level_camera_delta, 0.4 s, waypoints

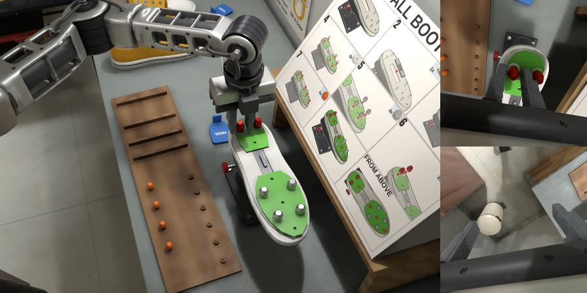R -146 517 91, 0 100 0, 9 0 100, 110. L 41 692 592, 0 100 0, 95 0 30, 23. Base. Camera 873, 0 79 61, 100 0 0

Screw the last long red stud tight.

R500500500 L500501500500429500486 B500500500
